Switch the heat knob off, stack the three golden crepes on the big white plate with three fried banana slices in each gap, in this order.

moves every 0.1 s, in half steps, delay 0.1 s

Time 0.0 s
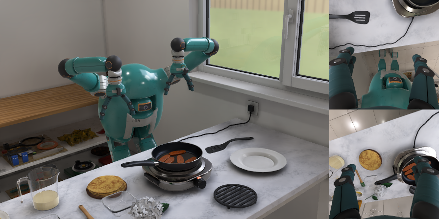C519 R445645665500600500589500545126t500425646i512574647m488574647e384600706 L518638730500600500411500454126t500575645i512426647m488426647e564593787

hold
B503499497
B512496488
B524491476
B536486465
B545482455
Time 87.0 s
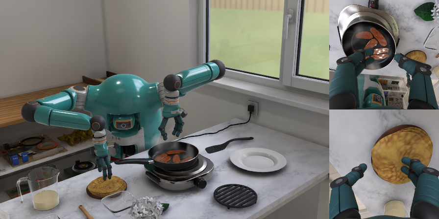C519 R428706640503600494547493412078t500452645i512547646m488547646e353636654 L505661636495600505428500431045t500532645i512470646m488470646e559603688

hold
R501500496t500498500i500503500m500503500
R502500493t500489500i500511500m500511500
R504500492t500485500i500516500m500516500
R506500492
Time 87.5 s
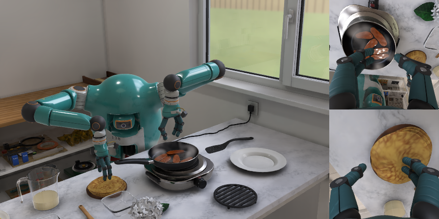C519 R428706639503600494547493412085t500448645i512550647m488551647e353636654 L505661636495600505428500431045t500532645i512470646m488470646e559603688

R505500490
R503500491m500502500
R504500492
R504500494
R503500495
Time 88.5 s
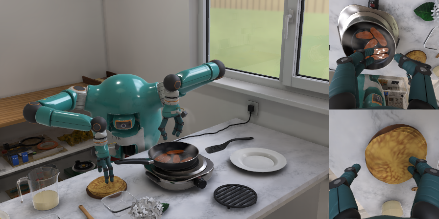C519 R429706636503600494546493412109t500436645i512563647m488563647e355637653 L505661636495600505428500431045t500532645i512470646m488470646e559603688

hold
hold
hold
hold
hold
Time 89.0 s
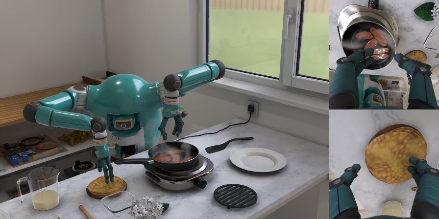C519 R429706637503600494546493412109t500436645i512563647m488563647e355637653 L505661636495600505428500431045t500532645i512470646m488470646e559603688

hold
hold
hold
hold
hold
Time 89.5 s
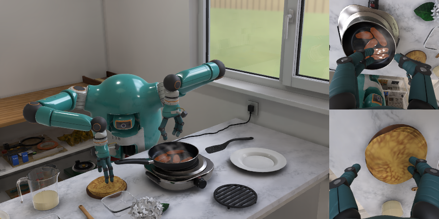C519 R429706637503600494546493412109t500436645i512563647m488563647e355637653 L505661636495600505428500431045t500532645i512470646m488470646e559603688

hold
hold
hold
hold
hold
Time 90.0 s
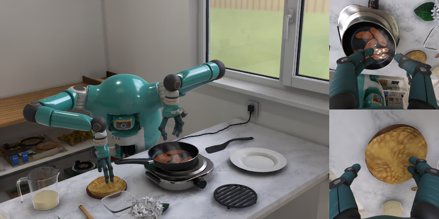C519 R429706636503600494546493412109t500436645i512563647m488563647e355637653 L505661636495600505428500431045t500532645i512470646m488470646e559603688

hold
hold
hold
hold
hold
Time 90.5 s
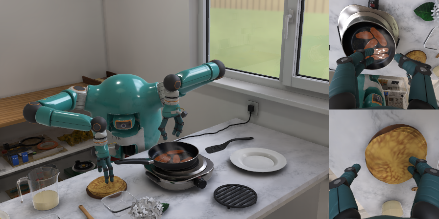C519 R429706636503600494546493412109t500436645i512563647m488563647e355637653 L505661636495600505428500431045t500532645i512470646m488470646e559603688

hold
hold
hold
hold
hold
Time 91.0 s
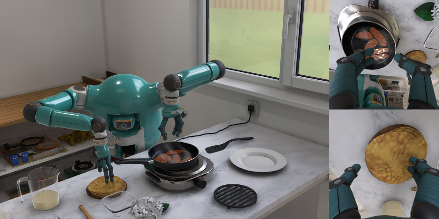C519 R429706636503600494546493412109t500436645i512563647m488563647e355637653 L505661636495600505428500431045t500532645i512470646m488470646e559603688

hold
hold
hold
hold
hold
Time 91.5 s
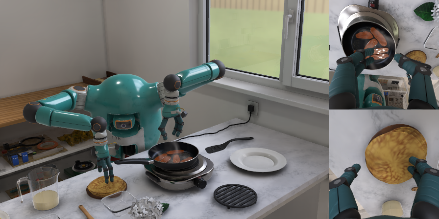C519 R429706636503600494546493412109t500436645i512563647m488563647e355637653 L505661636495600505428500431045t500532645i512470646m488470646e559603688

hold
R500500500497500499500t500501500i500499500m500499500
R499504503491500497500
R497510505485500492500
R499516504489498493500
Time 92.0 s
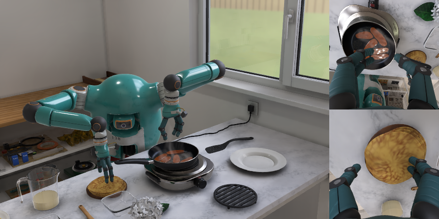C519 R429707637505599489546488412108t500437645i512562647m488562647e353637654 L505661636495600505428500431045t500532645i512470646m488470646e559603688

R500520500
R501520497500500500500
R503516495e503502497
R504508492
R505502490t500502500i500497500m500497500
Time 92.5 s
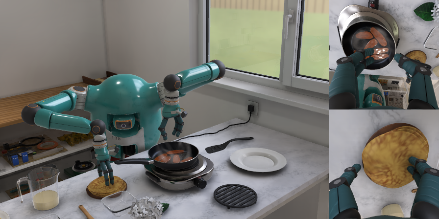C519 R429711636507599486546484413108t500437645i512562647m488562647e352639654 L505661636495600505428500431045t500532645i512470646m488470646e559603688

R503498495t500503501i500497501m500497501
R500498500t500503500i500497500m500497500
Rt500501500i500499500m500499500
R499498503t500503501i500497500m500497500
R499498503t500503500i500496500m500496500
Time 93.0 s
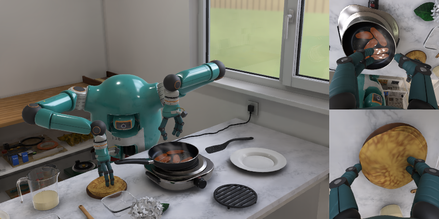C519 R430711635507599486546484413101t500440645i512559647m488559647e353639654 L505661636495600505428500431045t500532645i512470646m488470646e559603688

R499498503t500504500i500496500m500496500
R499500503i500496500m500496500
R499500503t500503500i500495500m500496500
R499500503m500495500
R499500503t500506500i500495500m500495500
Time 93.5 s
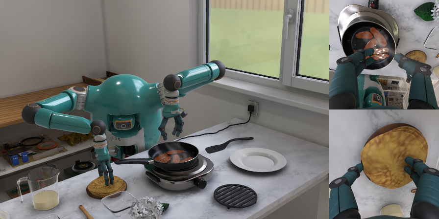C519 R430711636507599486546484413092t500444646i512553647m488554647e353638654 L505661636495600505428500431045t500532645i512470646m488470646e559603688

R497500503t500503500i500495500m500495500
Rt500503500i500495500m500495500
R499500503t500502500
Rt500503500i500496499m500495499
Rt500504500
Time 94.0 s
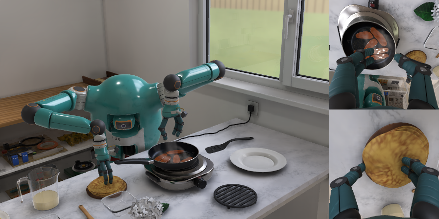C519 R429711637507599486546484413080t500449646i512546647m488546647e352638654 L505661636495600505428500431045t500532645i512470646m488470646e559603688

R501502502t500504500
Rt500504500
Rt500503499
Rt500502500i500497499m500497499
Rt500501499i500497496m500497496
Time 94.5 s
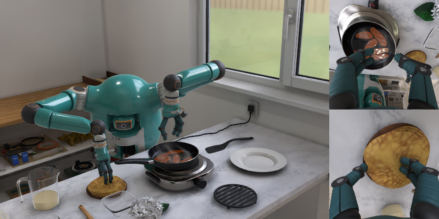C519 R429711637507599486546484413071t500455645i512543646m488543646e352639654 L505661636495600505428500431045t500532645i512470646m488470646e559603688

R500502500t500502500i500499500m500499500
R499504498t500506499i500498500m500498500
R499506498t500505494i500497495m500497495
R500506500t500504493i500496493m500496493
R500506500t500503493i500497493m500497493
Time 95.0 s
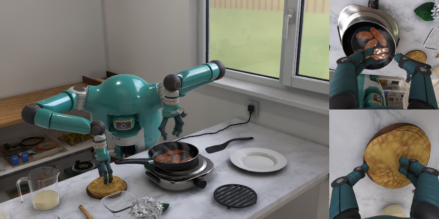C519 R429711637507599486546484413063t500459643i512539643m488539643e352639654 L505661636495600505428500431045t500532645i512470646m488470646e559603688

R500506500t500503494i500497493m500497493
R500506500i500496493m500496493
R500506500t500504495i500496495m500496495
R500504500t500502497i500496497m500496497
Rt500506496i500496499m500496499
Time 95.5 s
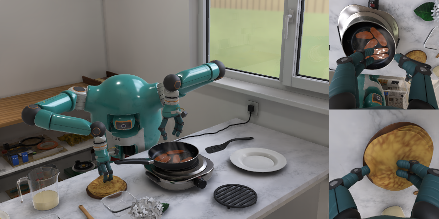C519 R429713637507599486546484413050t500465633i512532631m488532631e352640654 L505661636495600505428500431045t500532645i512470646m488470646e559603688

R499502503t500503497i500496499m500496499
R497502505t500506498i500495500m500495500
R497500505t500502499i500495500m500495500
R497500503t500506500i500495500m500495500
R497500503t500505500i500495500m500495500
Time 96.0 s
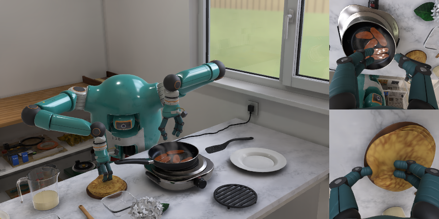C519 R429714638507599486546484413039t500470629i512526631m488526631e352640654 L505661636495600505428500431045t500532645i512470646m488470646e559603688

R497502505i500495500m500495500
R497502505t500503500i500496500m500496500
R497500505t500507500i500495500m500495500
R497500505t500504500i500496500m500496500
R497500505t500507500i500495500m500495500
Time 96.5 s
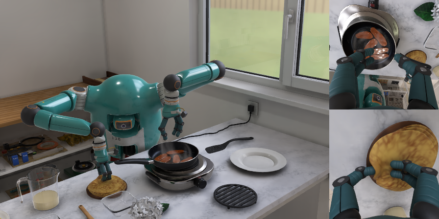C519 R428714639507599486546484413025t500477630i512519631m488519631e351640654 L505661636495600505428500431045t500532645i512470646m488470646e559603688

R497502505t500503500i500496500m500496500
R497502505t500503500i500495500m500495500
Rt500503499i500495500m500495500
R499500504t500504499
Rt500504500i500495500m500495500
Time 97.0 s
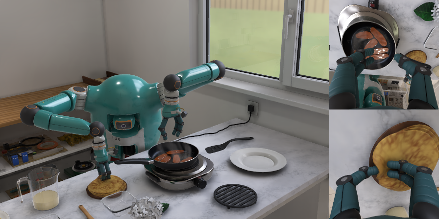C519 R427714640507599486546484413011t500483630i512512631m488512631e350640655 L505661636495600505428500431045t500532645i512470646m488470646e559603688

R499500503t500504500i500495500m500495500
Rt500504500i500495500m500495500
Rt500505500i500494500m500495500
Rt500505500i500494500m500495500
Rt500505499i500494499m500494499
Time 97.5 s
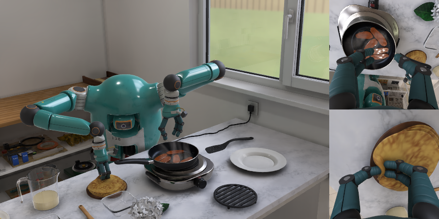C519 R427714641507599486546484413001t500488630i512506632m488507632e350640655 L505661636495600505428500431045t500532645i512470646m488470646e559603687

Rt500502498i500498498m500498498
Rt500504497i500496497m500496497
Rt500506496i500494496m500494496
Rt500507496
hold
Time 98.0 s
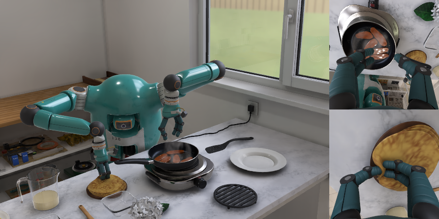C519 R427714641507599486546484413000t500490630i512505631m488505631e350640655 L505661636495600505428500431045t500532645i512470646m488470646e559603687

hold
hold
hold
hold
hold
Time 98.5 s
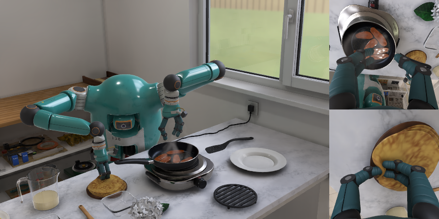C519 R427714641507599486546484413000t500490630i512505631m488505631e350640655 L505661636495600505428500431045t500532645i512470646m488470646e559603688

hold
hold
hold
hold
hold
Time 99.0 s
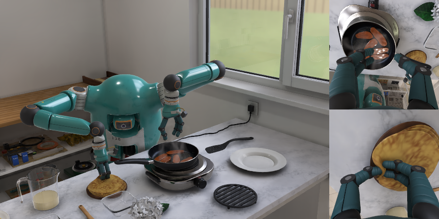C519 R427714641507599486546484413000t500490630i512505631m488505631e350640655 L505661636495600505428500431045t500532645i512470646m488470646e559603688

hold
hold
hold
hold
hold
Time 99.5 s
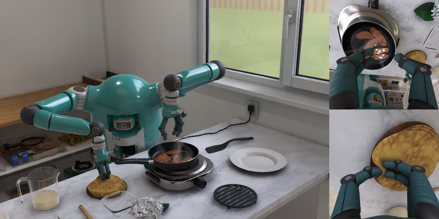C519 R427714641507599486546484413000t500490629i512505631m488505631e350640655 L505661636495600505428500431045t500532645i512470646m488470646e559603688

hold
hold
hold
hold
hold
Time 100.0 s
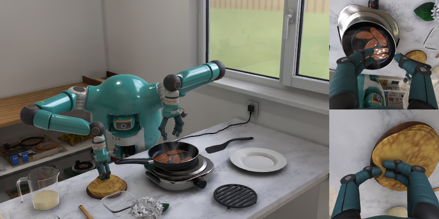C519 R427714641507599486546484413000t500490629i512505631m488505631e350640655 L505661636495600505428500431045t500532645i512470646m488470646e559603688

hold
hold
hold
hold
hold
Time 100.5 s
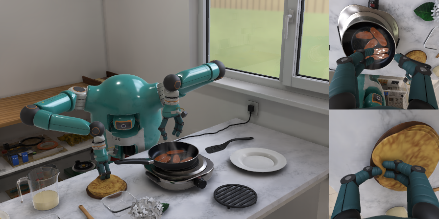C519 R427714641507599486546484413000t500490629i512505631m488505631e350640655 L505661636495600505428500431045t500532645i512470646m488470646e559603688

hold
hold
hold
hold
hold
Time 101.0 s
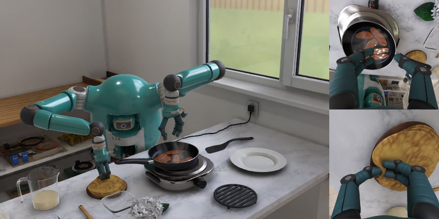C519 R427714641507599486546484413000t500490629i512505631m488505631e350640655 L505661636495600505428500431045t500532645i512470646m488470646e559603688

hold
hold
hold
hold
R499480498497500499500
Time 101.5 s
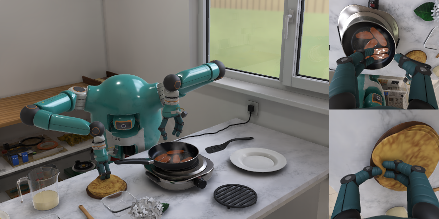C519 R427714641507599486546484413000t500490629i512505631m488505631e350640655 L505661636495600505428500431045t500532645i512470646m488470646e559603688

R501458496492500496500
R503448495492500496500
R506448492492500496500
R508444487492500494500
R510436480490500495500e500464506
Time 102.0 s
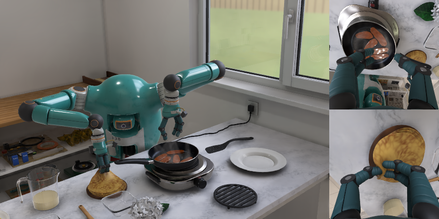C519 R428704639510598481546479414000t500490629i512505631m488505631e348635656 L505661636495600505428500431045t500532645i512470646m488470646e559603688

R515432474490500495500e504458505
R517428467490500495500e508462504
R518424465489500493500
R519418462487500494500
R519410467485500492500
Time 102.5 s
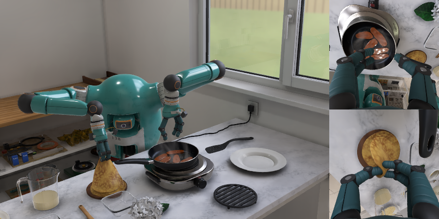C519 R432683631516594471544467417000t500490630i512504631m488505631e349624658 L505661636495600505428500431045t500532645i512470646m488470646e559603688

R516406472482500491500
R509402482483500493500
R503400495485500492500
R497400505487500494500e489452525
R494400513489500493500
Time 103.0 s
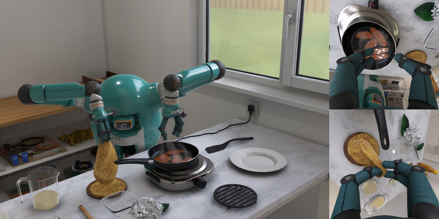C519 R435657626522588457541452423000t500490630i512504631m488504631e348614662 L505661636495600505428500431045t500532645i512470646m488470646e559603688

R492398515489500493500
R492402515490500495500
R494410513490500495500
R494424513491500497500
R496454508
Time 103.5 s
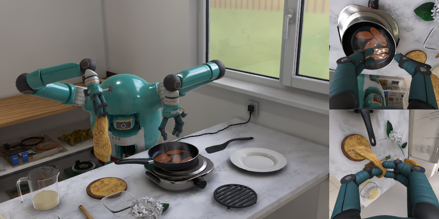C519 R433631629527582449538442428000t500490630i512504631m488504631e346605668 L505661636495600505428500431045t500532645i512470646m488470646e559603688

hold
hold
hold
hold
hold
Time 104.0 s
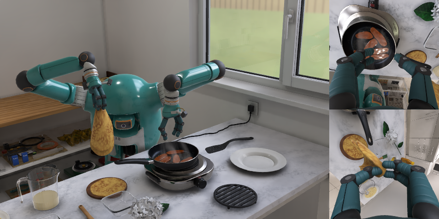C519 R433628630527581448538441428000t500490630i512504631m488504631e347604668 L505661636495600505428500431045t500532645i512470646m488470646e559603688

hold
hold
hold
B500500501
B500500503
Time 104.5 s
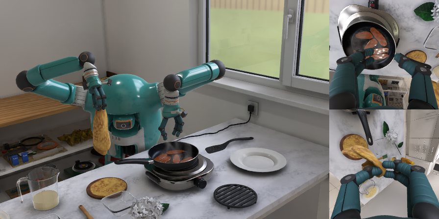C519 R433628630527581448538442428000t500490630i512504631m488504631e347604668 L505661636495600505428500431045t500532645i512470646m488470646e559603688

B500501505
B500501507
B501501510
B501501512
B500502514
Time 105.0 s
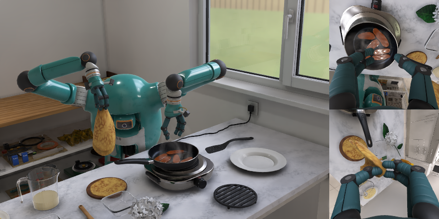C519 R437628630529581449540441430000t500490630i512504631m488504631e350604665 L509661637495600505430500429045t500532645i512470646m488470646e561603691

B500502515
B501502516
B501502516
B501502517
B501502517
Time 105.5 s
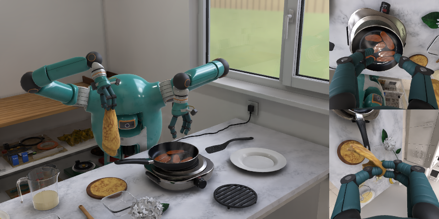C519 R445628629531581451544442432000t500490630i512504631m488504631e356604659 L516661641495600505434500425045t500532645i512470646m488470646e566603698

B500502516
B500502515
R498498501499500498500 B500502514
B501502513
B501502511
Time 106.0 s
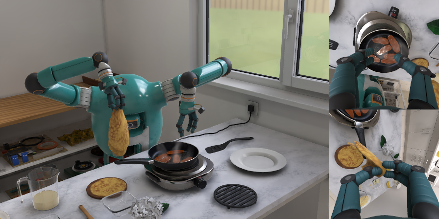C519 R453628629535581452548441435000t500490630i512504631m488504631e362604654 L524661645494600504438500421045t500532645i512470646m488470646e570603705

B500501509
B500500506
B500500504
hold
R502500499 B500501502
